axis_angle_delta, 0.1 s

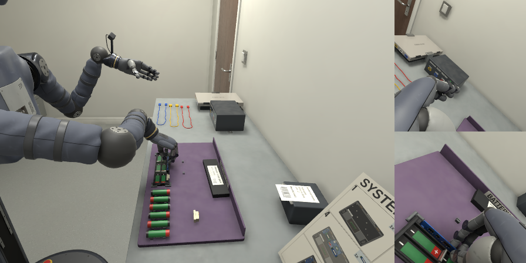R 538 89 35, 1 -5 -100, 100 0 1, 0, tips 15 40 125, 24 55 125, 6 52 125, -10 42 58, -22 41 52. L 482 340 327, 60 -69 -41, -73 -68 8, 96, tips 15 12 123, 21 -106 124, 4 -106 125, -13 -107 122, -28 -104 102. Camera 459 -713 566, 22 87 -44, 97 -22 4

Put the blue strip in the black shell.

right position: 0.0 0.0 -0.2; rotation: 0.42 -0.81 -0.41 1.2; gripper: 0.0; thumb: 0.0 0.9 -0.2; index: -0.1 -0.3 -0.1; middle: 0.0 -0.5 -0.2; ring: 0.0 -0.1 0.0; little: 0.1 -0.1 0.1
left position: 0.0 0.0 0.0
